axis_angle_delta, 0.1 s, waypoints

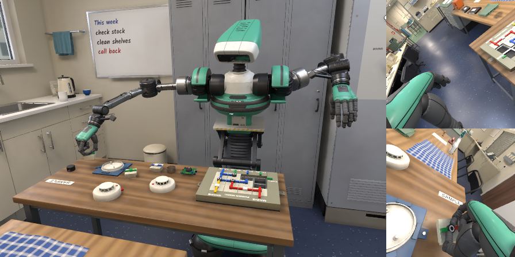R 501 -648 865, 4 -1 -100, 97 -26 4, 6, tips 18 31 107, 18 60 109, 6 44 65, -9 41 58, -21 40 52. L 374 401 1035, 0 1 -100, -100 1 0, 96, tips 15 12 123, 21 -106 124, 4 -106 125, -13 -107 122, -28 -104 102. Base. Camera 1414 119 1287, -93 -26 -28, -26 96 -3

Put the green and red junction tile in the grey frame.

right position: 1.4 13.9 1.0; rotation: 0.00 0.01 1.00 12.0; gripper: 0.0; thumb: 0.0 0.6 -0.3; index: 0.1 -0.8 -0.4; middle: 0.0 0.1 -0.3; ring: -0.1 0.1 -0.2; little: 0.0 0.2 -0.2
left position: 0.1 0.1 0.0; rotation: -0.84 0.20 0.50 0.7
